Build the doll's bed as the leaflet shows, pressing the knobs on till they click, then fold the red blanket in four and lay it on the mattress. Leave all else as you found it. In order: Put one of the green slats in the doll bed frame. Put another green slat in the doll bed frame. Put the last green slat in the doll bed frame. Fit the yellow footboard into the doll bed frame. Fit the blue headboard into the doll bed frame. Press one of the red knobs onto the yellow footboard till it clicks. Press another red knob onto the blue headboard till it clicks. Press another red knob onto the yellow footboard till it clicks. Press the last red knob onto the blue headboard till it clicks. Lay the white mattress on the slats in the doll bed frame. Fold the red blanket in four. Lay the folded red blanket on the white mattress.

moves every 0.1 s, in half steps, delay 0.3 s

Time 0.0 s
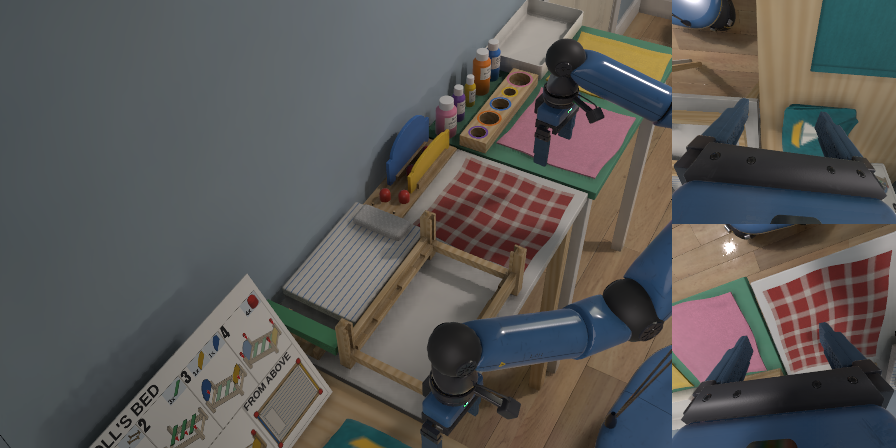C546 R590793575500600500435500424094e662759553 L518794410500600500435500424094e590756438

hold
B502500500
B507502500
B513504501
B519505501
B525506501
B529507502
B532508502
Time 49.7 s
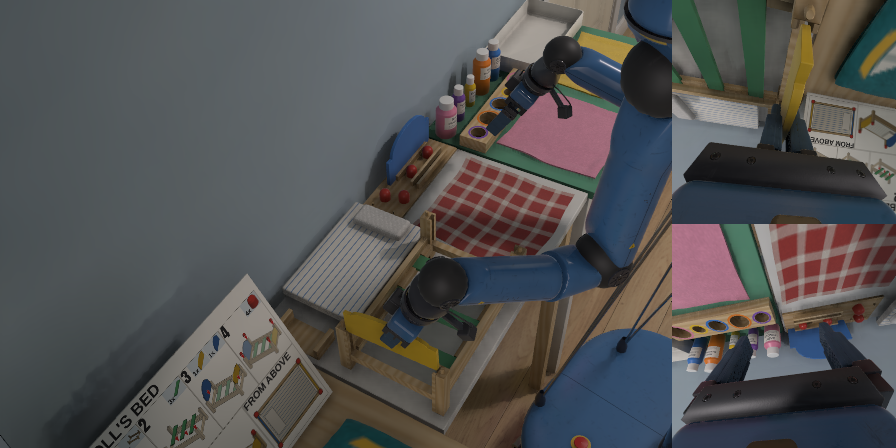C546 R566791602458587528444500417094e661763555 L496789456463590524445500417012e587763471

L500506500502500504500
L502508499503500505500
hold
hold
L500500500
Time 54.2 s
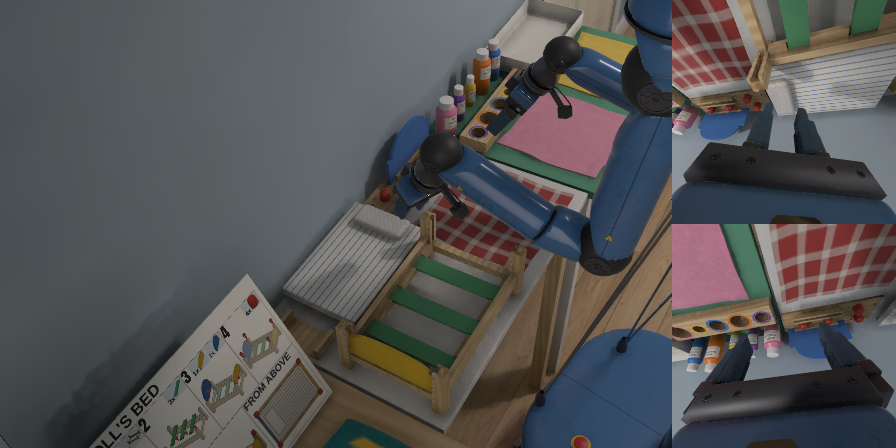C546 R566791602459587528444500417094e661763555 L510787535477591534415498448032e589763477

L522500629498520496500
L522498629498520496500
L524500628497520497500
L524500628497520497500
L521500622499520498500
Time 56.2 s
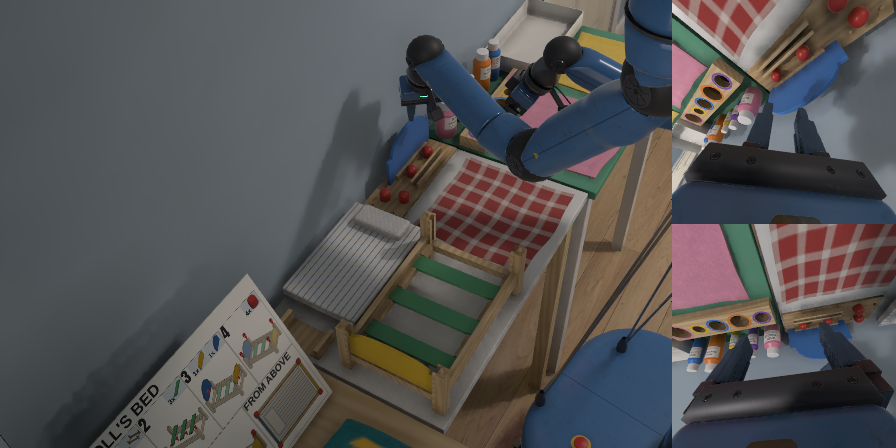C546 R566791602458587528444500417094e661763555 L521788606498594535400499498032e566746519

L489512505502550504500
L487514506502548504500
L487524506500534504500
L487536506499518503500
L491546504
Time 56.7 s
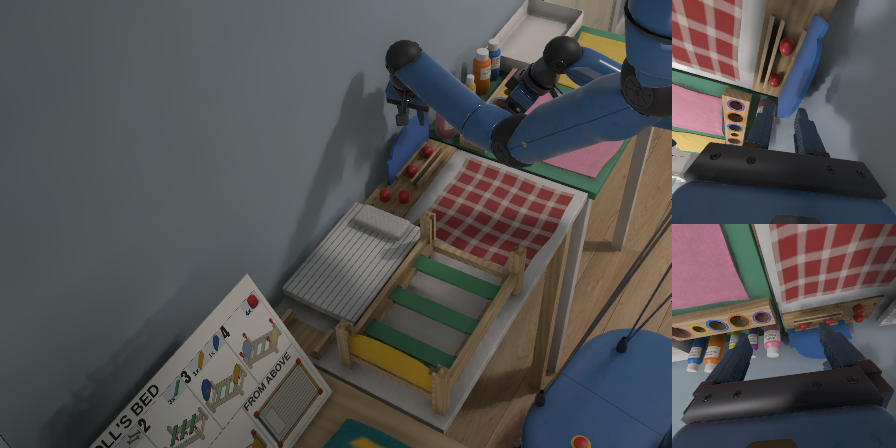C546 R566791602458587528444500417094e661763555 L518792608511594533411495545032e559740523

L495552503
L496552502
L496546502500500500468
L498528501
hold
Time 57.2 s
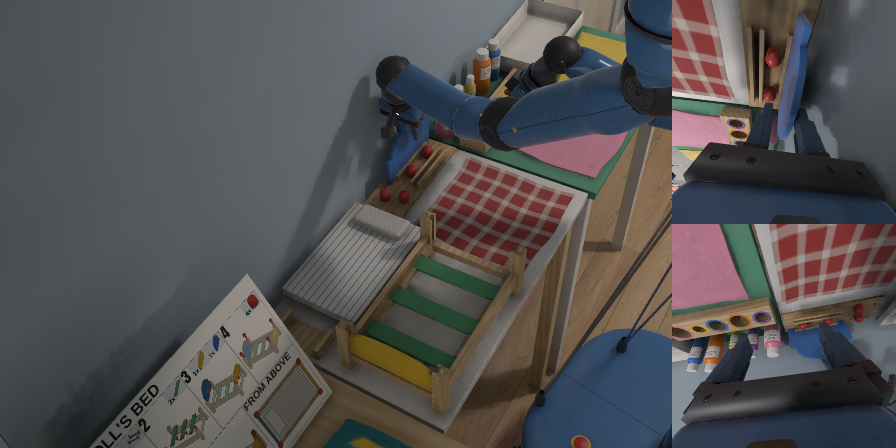C546 R566791602458587528444500417094e661763555 L515804609514594531417494556032e555734528

L500500500501500502500
hold
hold
hold
hold
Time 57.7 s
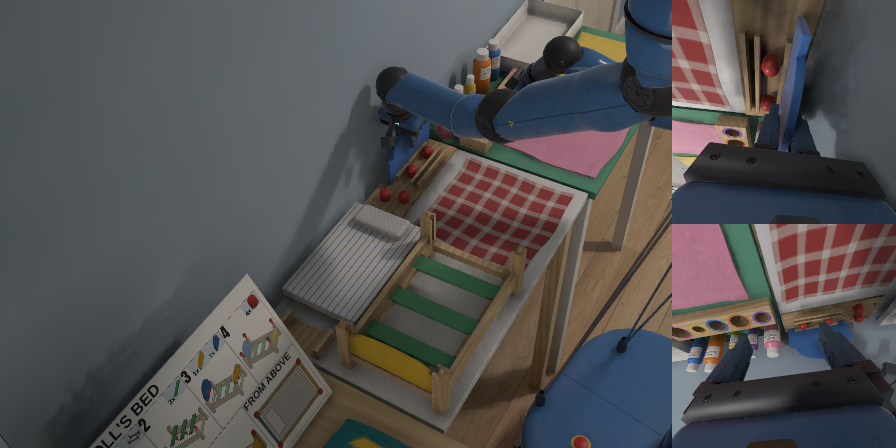C546 R566791602458587528444500417094e661763555 L515809609514594531417494556012e553731530

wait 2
L501474497
L505452491
L513448470500498500500
L519454450501496497500
L521458435501488497500
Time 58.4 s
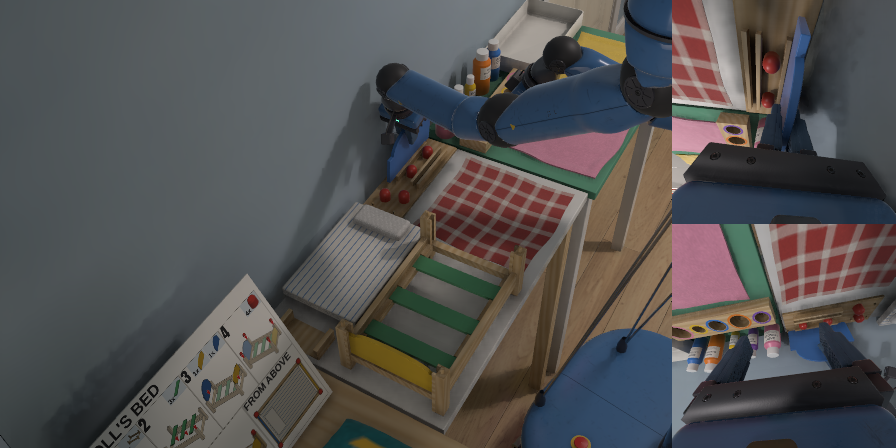C546 R566791602459587528444500417094e661763555 L515806609514594532417493556012e554732529

L523464426501470497500
L524468418501454497500
L525472416501446497500
L524474414503444497500
L523476412503446497500
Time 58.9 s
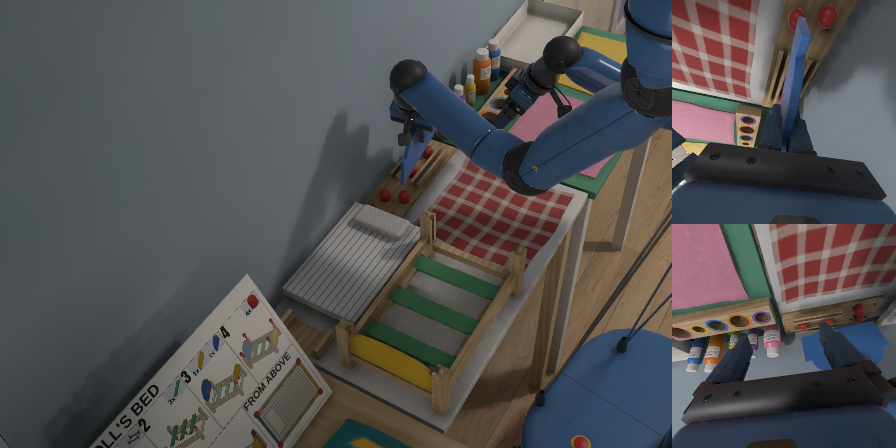C546 R566791602458587528444500417094e661763555 L520794593509593535409494541012e564748513

L524476409501446497500
L524478409501444497500
L524478409501444497500
L524480409501444497500
L523480408503444497500
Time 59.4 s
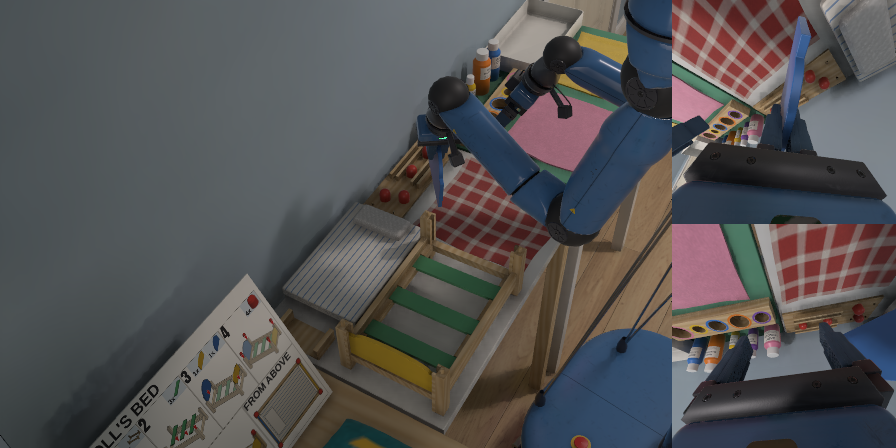C546 R566791602458587528444500417094e661763555 L527786569491592537401495489012e579760492

L523480408503446497500
L523482408501444497500
L523482406501444497500
L524482409502450499500
L522486419502464499500
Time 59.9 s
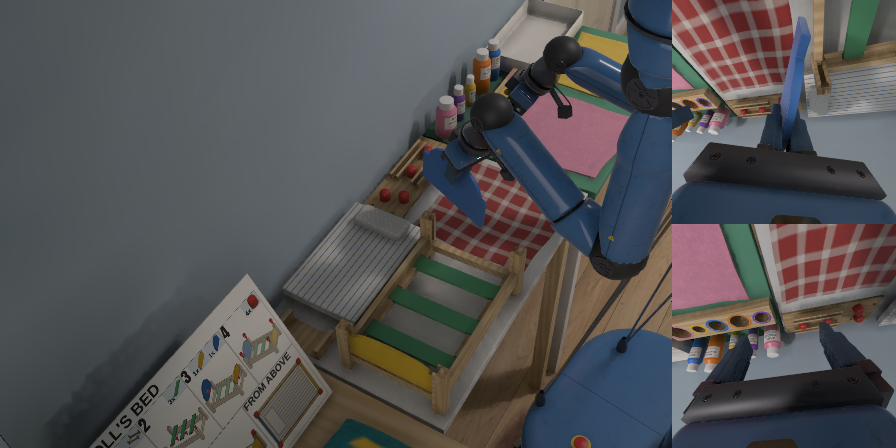C546 R566791602458587528444500417094e661763555 L534780543476592531420499440012e595763475

L517490437499480498500
L509494467
hold
hold
hold
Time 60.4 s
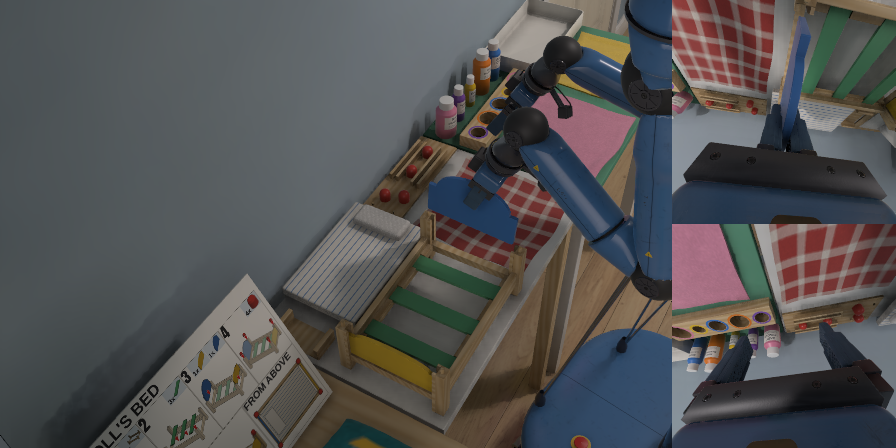C546 R567791601458587528444500417094e661763555 L540776522468592522444500417012e608761461

hold
hold
hold
hold
hold
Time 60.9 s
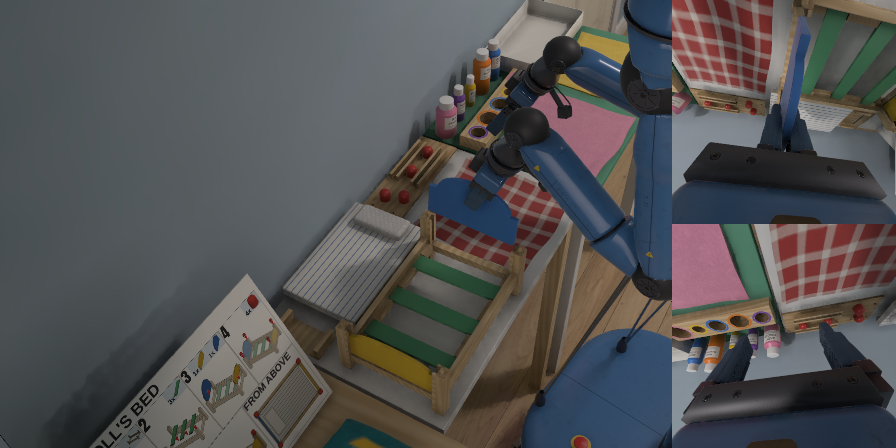C546 R566791602459587528444500417094e661763555 L540776522468592522444500417012e609761461

L502502499501498502500
L504506498
L502508499
L500508500
L502508499
L501508502
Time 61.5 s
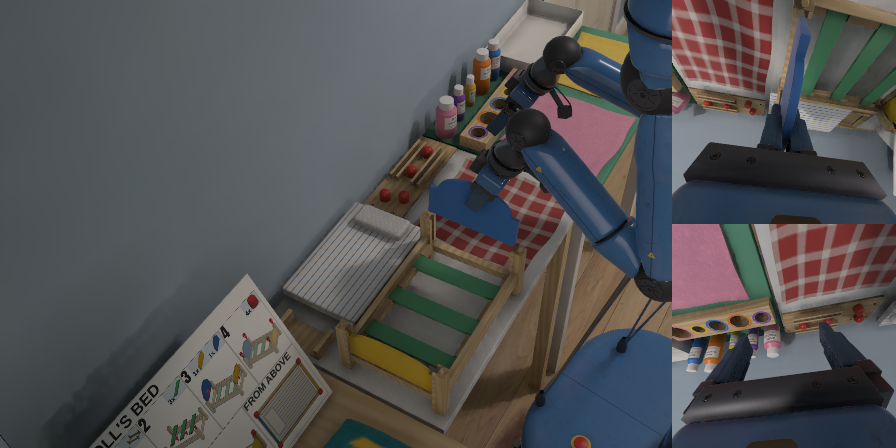C546 R566791602459587528444500417094e661763555 L540777522467592522445500417012e610761460

L500508500
L504508498
L504506498499500498500
L504506498
L502506499498500496500
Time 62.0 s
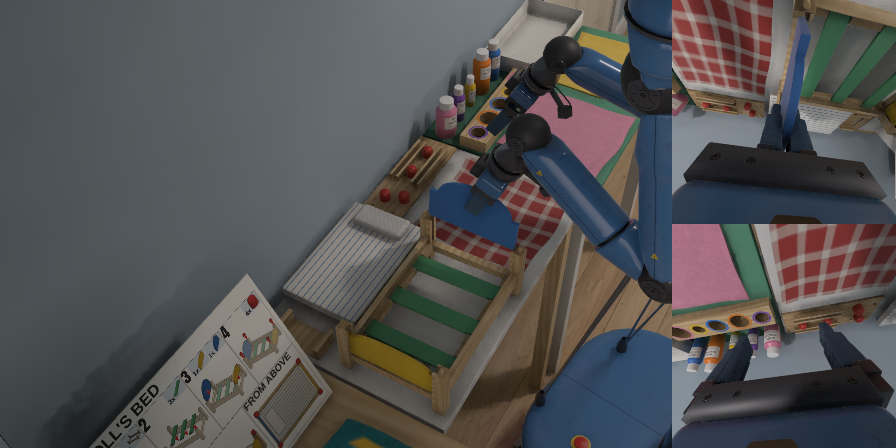C546 R566791602458587528444500417094e661763555 L540780522467592522445500417012e611761459

L498508501
L498510501497500495500
L498508501497500495500
L498504501
hold
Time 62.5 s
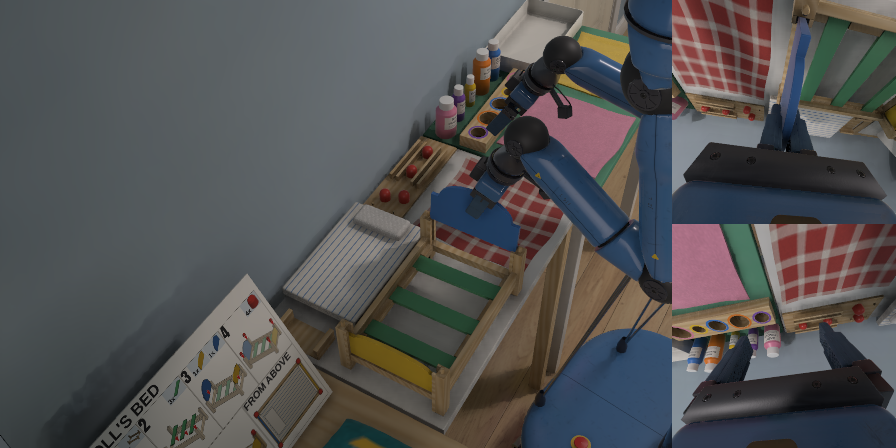C546 R566791602458587528444500417094e661763555 L541782522469593521445500417012e611761459

hold
L500516500
L500536500498500501500
L500544500
L500542500
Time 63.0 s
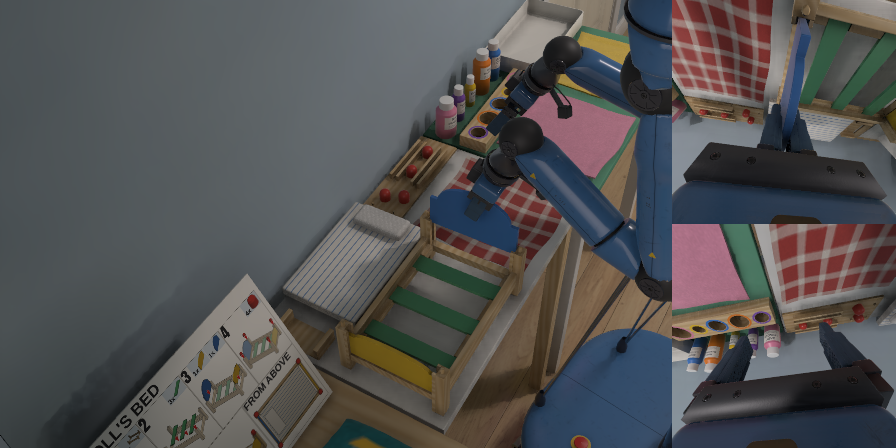C546 R566791602458587528444500417094e661763555 L540783522472594520445501417012e610761460

L502536499
L502530499
L500524500
L500520500
L500512500
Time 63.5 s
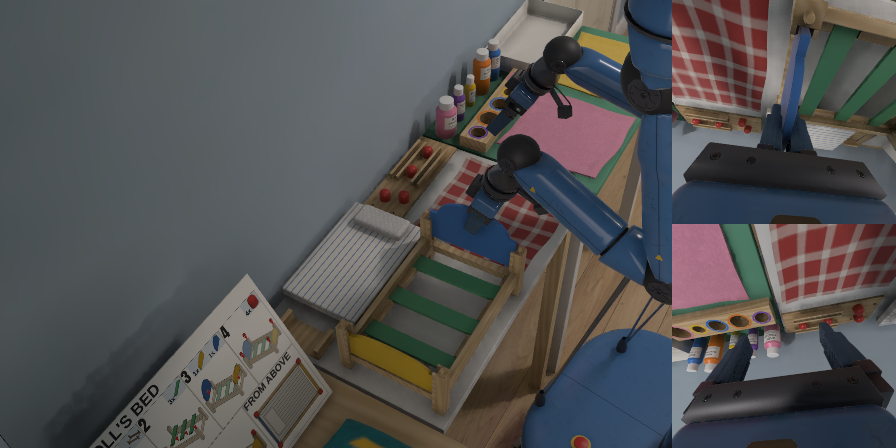C546 R566791602458587528444500417094e661763555 L540794522471594519445500417012e612760457

hold
hold
L502498499500498500518
hold
L500498500
hold
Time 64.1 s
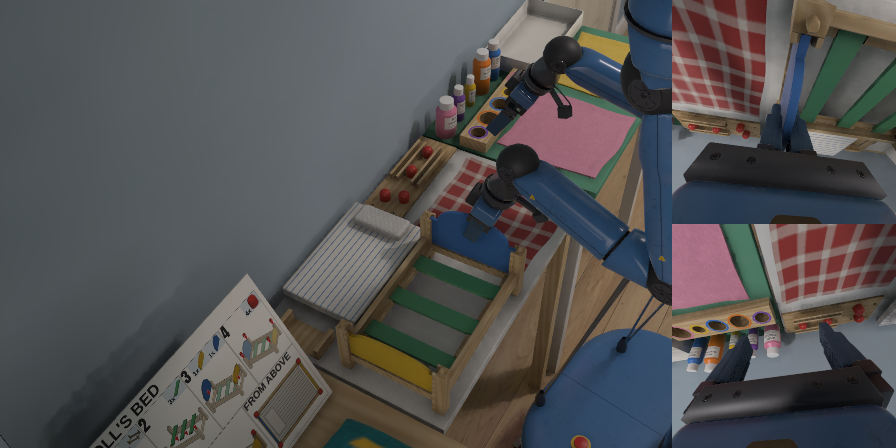C546 R566791602458587528444500417094e661763555 L540799522471594519445500417012e613760457

hold
hold
hold
hold
L500476500
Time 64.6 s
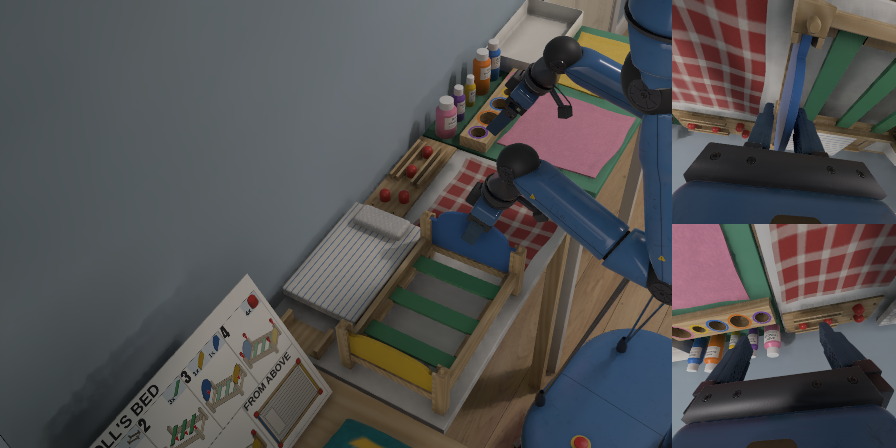C546 R566791602458587528444500417094e661763555 L540799522471594518445500416030e613760457

L502452499
L500442500
L497442503500500500505
L487452524499502498500
L475468547497502495500
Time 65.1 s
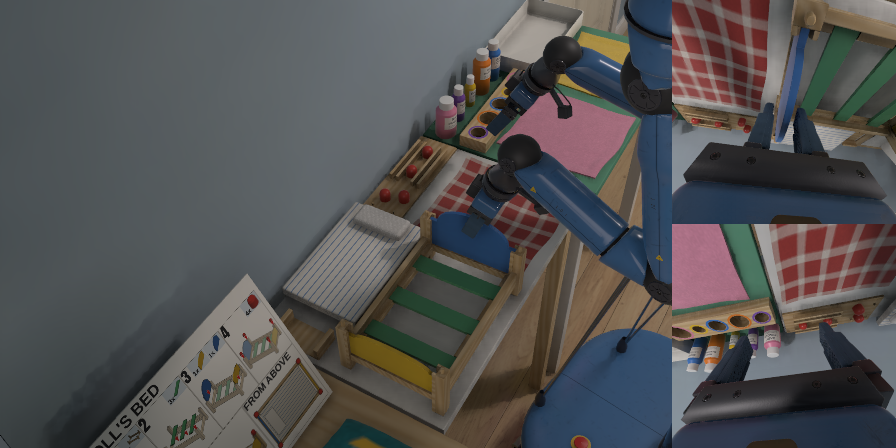C546 R566791602458587528444500417094e661763555 L540792522471594518445500416030e612760457

L460498576495500494500
L448528597495500494497
L445544605495500494500
L446550602497500493500
L447554599497502493500
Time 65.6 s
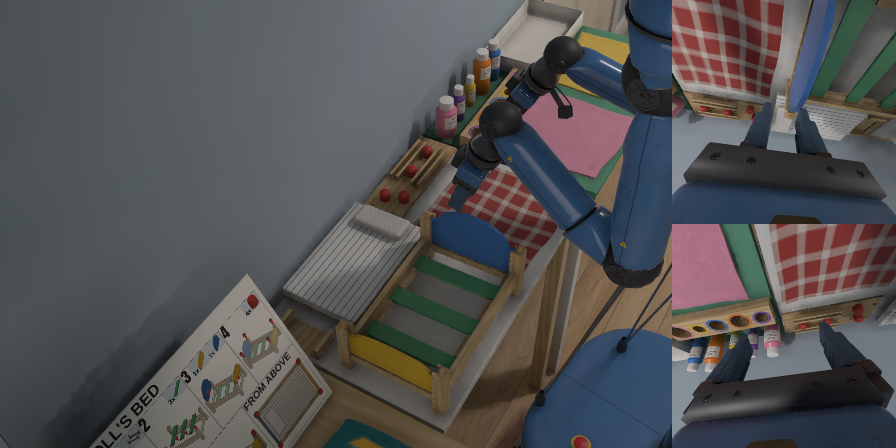C546 R566791601458587528444500417094e661763555 L533785535474595516445500417035e599763470

L448558597497502493500
L451562593497500493500
L454564587497500493500
L466560569497500495500
L476550544
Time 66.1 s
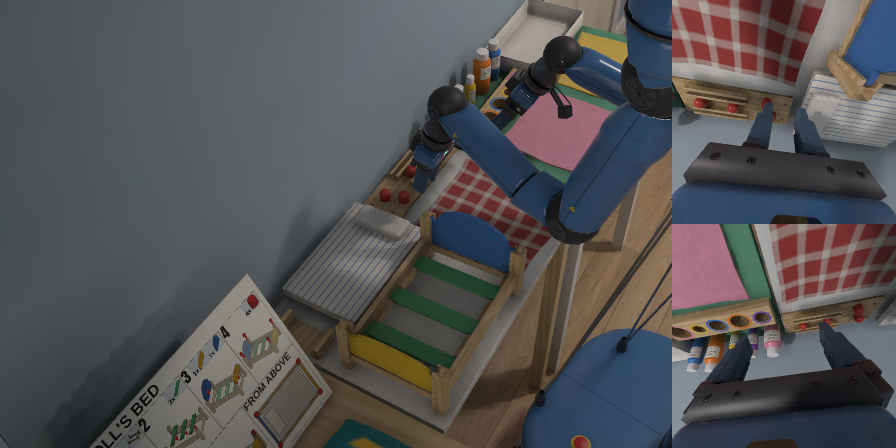C546 R566791602458587528444500417094e661763555 L518800563482598512444500417032e580760493

L490528520502500499500
L498508505
hold
L501500497
hold
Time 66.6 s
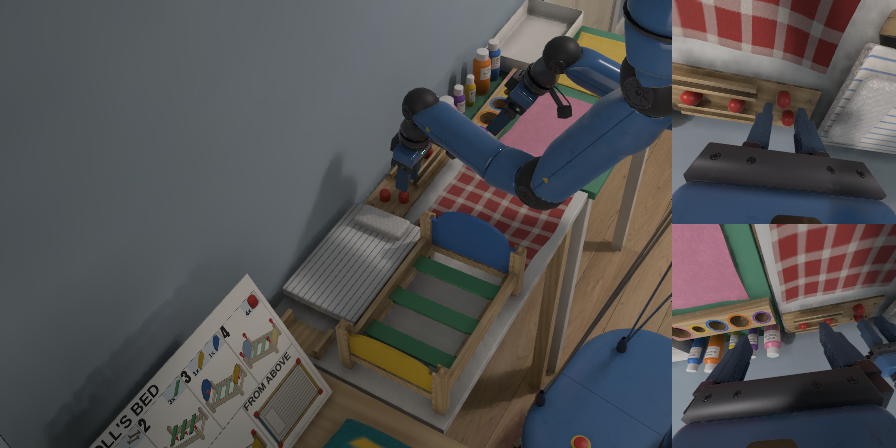C546 R566791602459587528444500417094e661763555 L511812576486599510444500417032e569753508

hold
hold
hold
L492518506
L486534513
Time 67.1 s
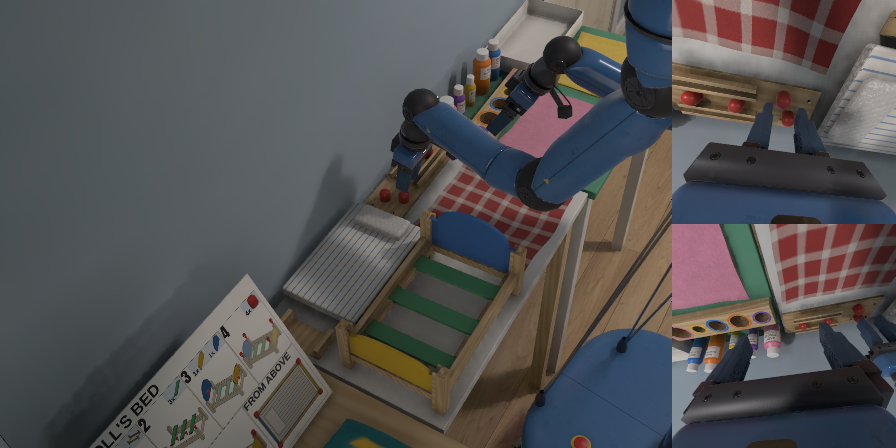C546 R566791602458587528444500417094e661763555 L511812576486598510444500417032e569753508

L488532512498502501500
L494528505
L497526503500500500500
L500524500
L501522497
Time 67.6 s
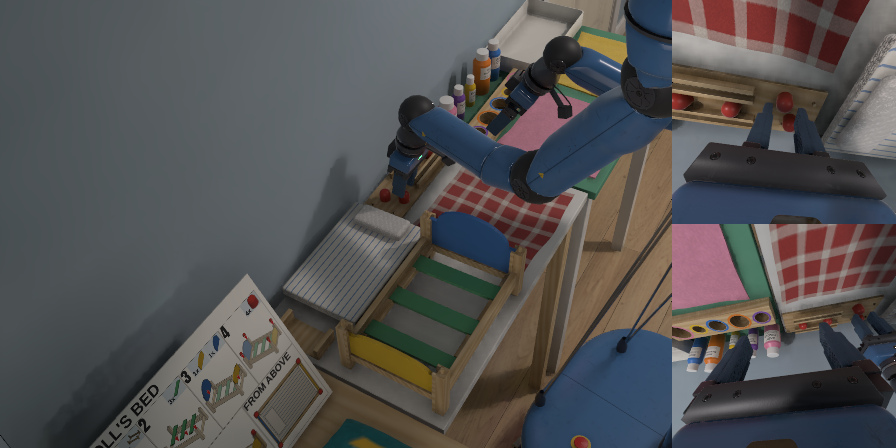C546 R566791602458587528444500417094e661763555 L508819578486599509444499417032e566751510

L502520499
L500512500
hold
hold
L500498500500500500468
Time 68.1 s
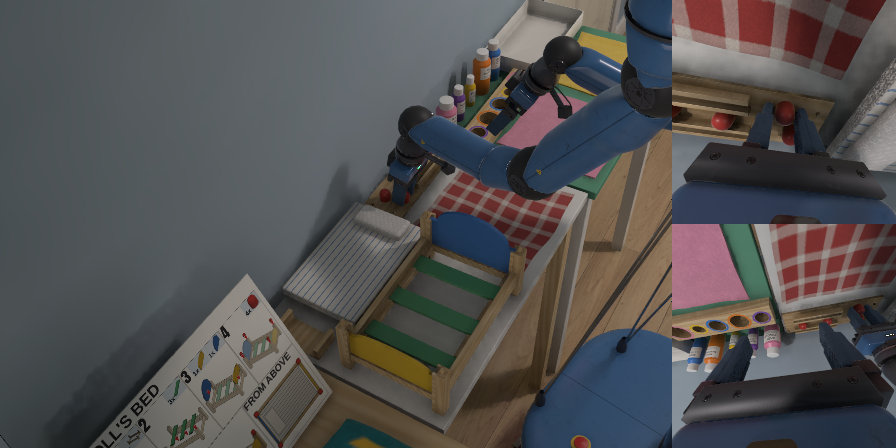C546 R566791602458587528444500417094e661763555 L508825578486599509444500417032e565750512

L500500500
hold
hold
hold
hold
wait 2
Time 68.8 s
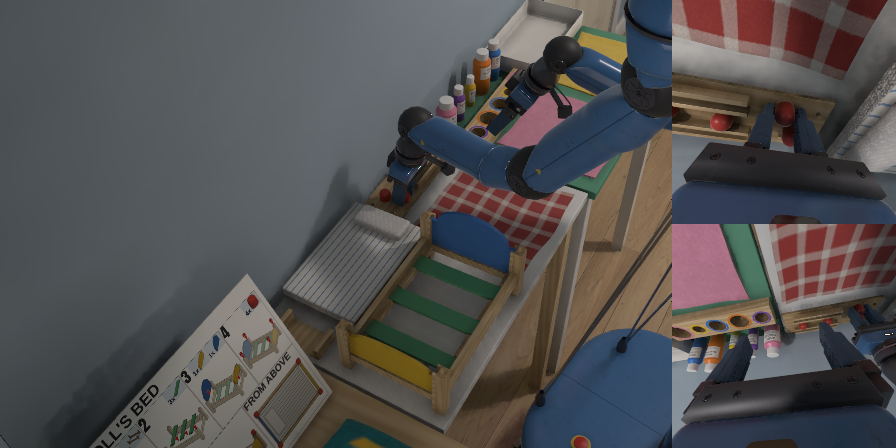C546 R566791602458587528444500417094e661763555 L508825578486599509444500417026e565749512

L501476497
L498452492
L489444466
L478444433
L470448406
L465454391
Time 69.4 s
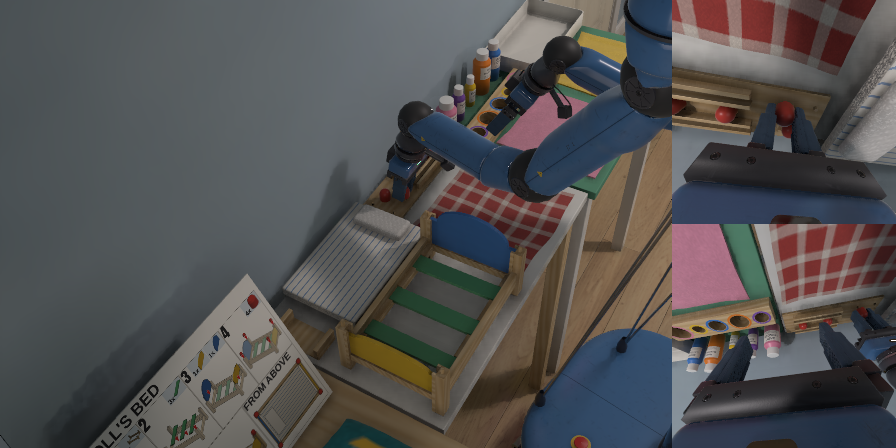C546 R566791602458587528444500417094e661763555 L508820578486598509444500417025e566751510

L461460383
L461464383
L461468383
L461468382
L460470380
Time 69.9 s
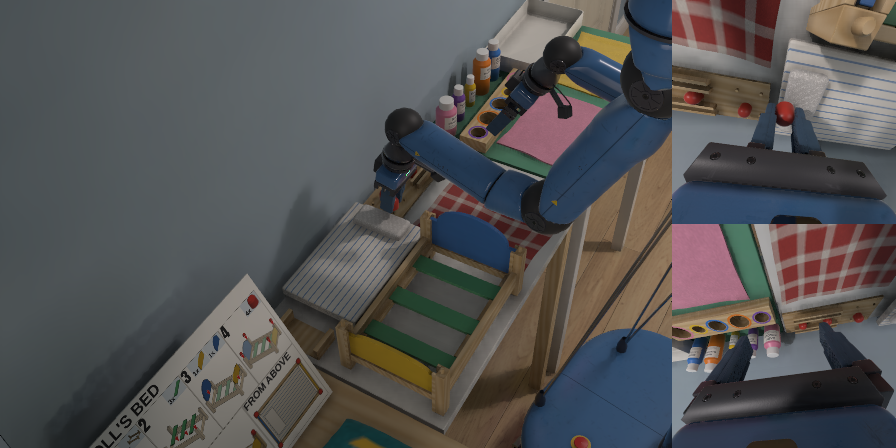C546 R566791601458587528444500417094e661763555 L500806552486598510444500417025e569757496

L462472379
L460472380
L460474380
L460476380
L460478380
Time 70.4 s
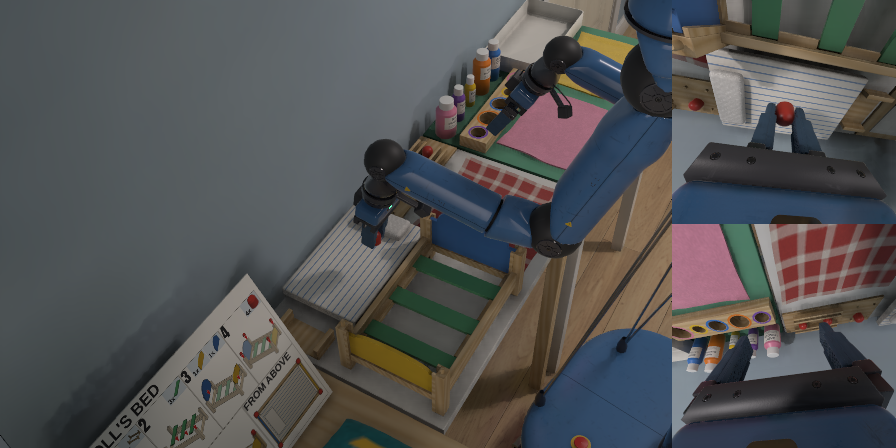C546 R566791602458587528444500417094e661763555 L489797520486598510444500417025e570759485

L460482380
L462488385
L470498406
L477506431498498501500
L488506464
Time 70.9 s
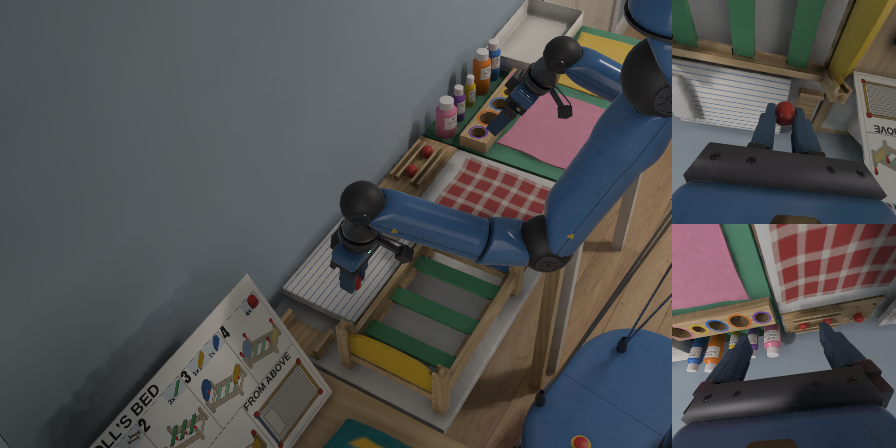C546 R566791602458587528444500417094e661763555 L479791486486598510444500417025e563757476

hold
hold
hold
hold
L499500498
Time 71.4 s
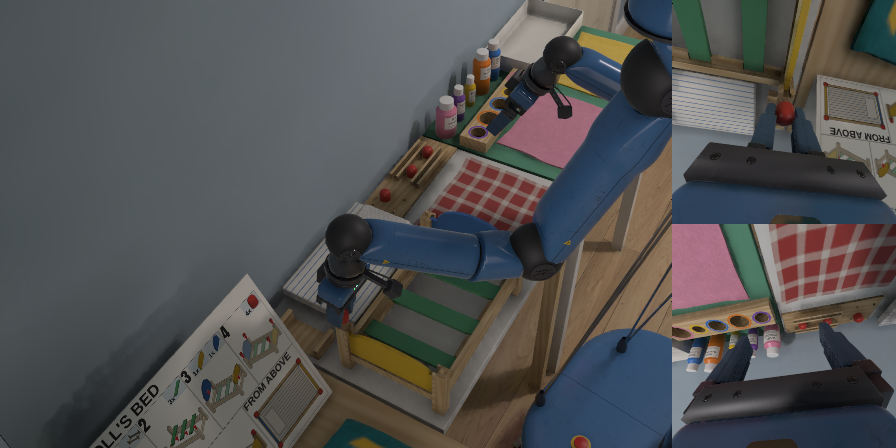C546 R566791601458587528444500417094e661763555 L474791471486599509444500417025e559756471

hold
hold
hold
L500500500
L500506500
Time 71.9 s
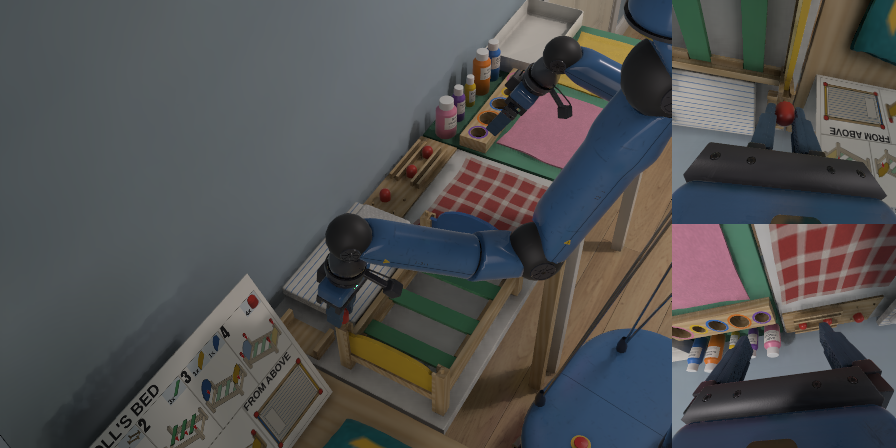C546 R566791601458587528444500417094e661763555 L474791471486599509444499417025e559756471

L500510500
L500510500
L499508498
L500508500
L500510500
L500510500
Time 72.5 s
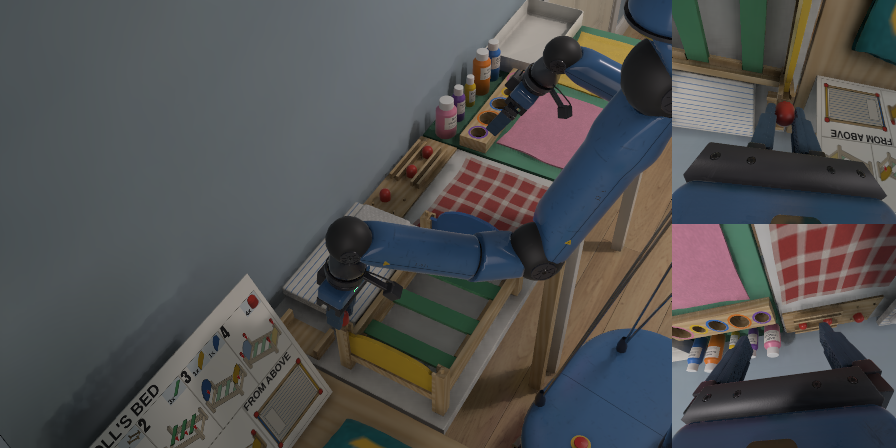C546 R566791602458587528444500417094e661763555 L474793471486599509444499417025e559756471

L500510500
L500510500
L500508500
hold
L499506498
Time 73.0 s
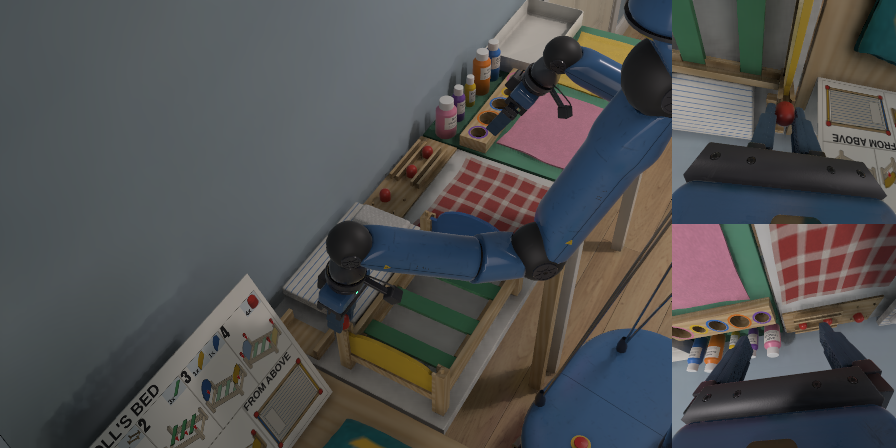C546 R566791602458587528444500417094e661763555 L474796471486599509445499417025e560756471

hold
hold
L500502500500500500514
L500498500500500500513
hold
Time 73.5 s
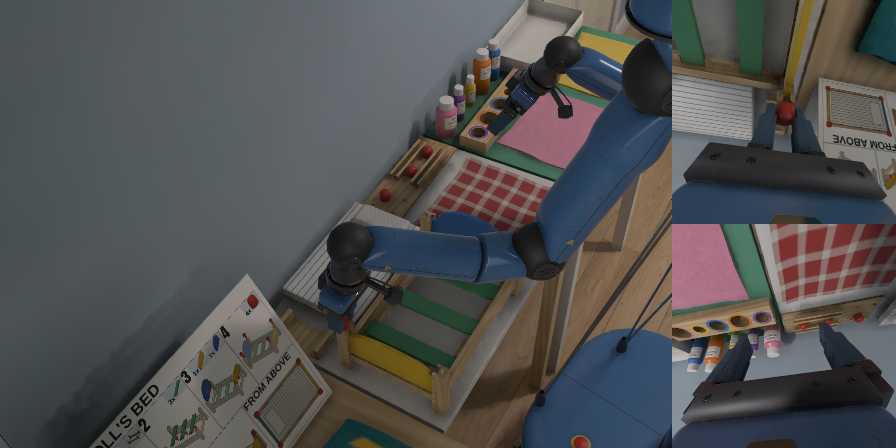C546 R567791602458587528444500417094e661763555 L474796471485599509444500417025e560756471

hold
hold
hold
hold
hold
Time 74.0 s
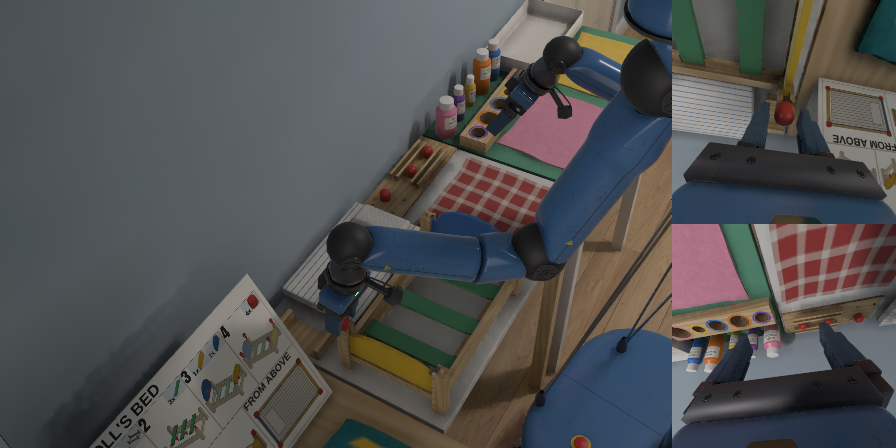C546 R566791602459587528444500417094e661763555 L474796471485599509444500417038e560756471

R518500496 L501474502500500500494
R539504493 L504454509
R552518494500498500500 L517466543501500502500
R558532493 L533488582504500505500
R552534494 L541504609505500506500
R538528496 L545514620505500506500
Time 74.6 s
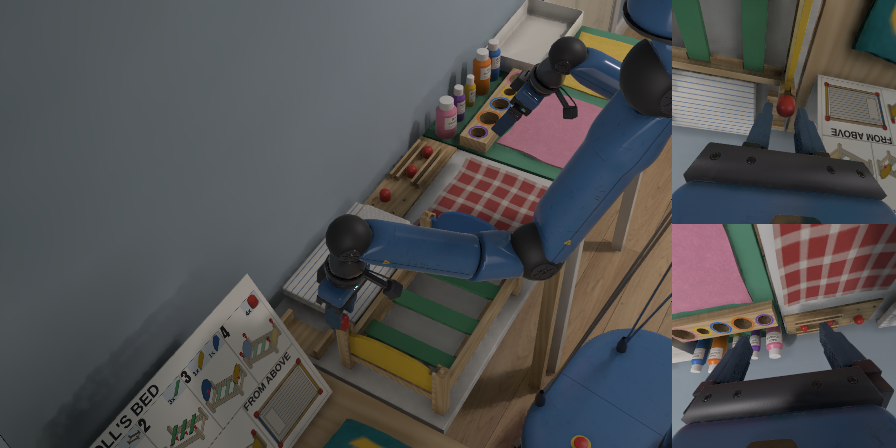C546 R570791601459587528444500417094e665763554 L474791472485599509445499417032e559756472

R519516498 L546518624505500506500
L546520624505502506500
L546522624505502506500
L548522623508500507500
R502500499 L548520623508500507500
